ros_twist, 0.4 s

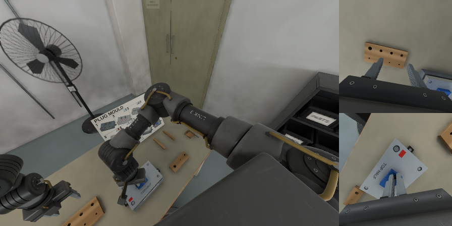R 338 34 105, 0 0 -100, 31 95 0, 7. L 380 300 147, 0 0 -100, 34 -94 0, 65. Base. Camera 124 -36 732, 65 -33 -69, -45 -89 0

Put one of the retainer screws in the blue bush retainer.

right_twist: {linear: {x: 0.000, y: 0.000, z: 0.002}, angular: {x: -0.01, y: 0.01, z: -2.23}}
right_gripper: {position: 0.000}
left_twist: {linear: {x: 0.000, y: 0.000, z: 0.000}, angular: {x: 0.00, y: 0.00, z: 0.00}}
left_gripper: {position: 0.065}
cmd_vel: {linear: {x: 0.000, y: 0.000}, angular: {z: 0.000}}
